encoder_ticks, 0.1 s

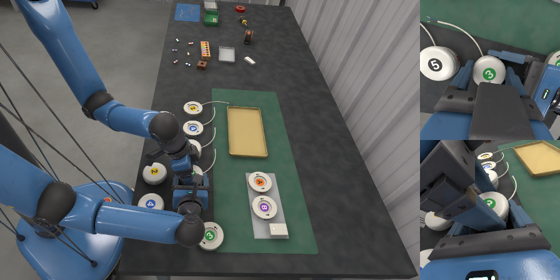R joints -1 25 65 66 -97 86, 549 -2 18, -15 90 -40, 99 16 0, 78. L joints -30 20 97 -13 -101 37, 554 3 38, 34 7 -94, 21 -98 0, 74. Torso joints 651. Camera 616 -447 729, -3 65 -76, 99 14 8
2032,2328,2787,2798,945,3031,78,1709,2278,3152,1895,893,2474,74,651

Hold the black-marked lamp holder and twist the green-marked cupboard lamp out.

2032,2329,2787,2797,945,3031,87,1709,2278,3152,1895,893,2474,64,650
